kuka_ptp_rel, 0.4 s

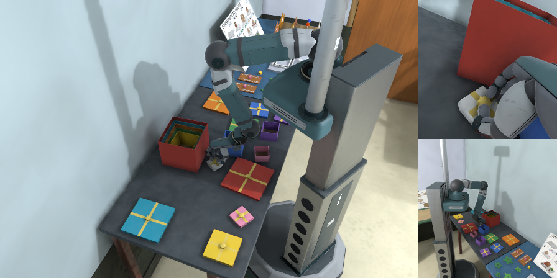R joints -45 91 114 -70 31, 297 281 24, -9 35 -93, 93 36 4, 6, tips 18 31 106, 18 61 107, 7 43 71. Torso joints 905. Base. Camera -520 913 1213, 56 -42 -71, -63 -78 -4

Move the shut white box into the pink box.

PTP_REL {A1 -0.03, A2 -0.77, A3 0.88, A4 -0.11, A5 0.02}
GRIP(0.0)
SET_middle({middle_x 0.0, middle_y 0.0, middle_z -2.8})
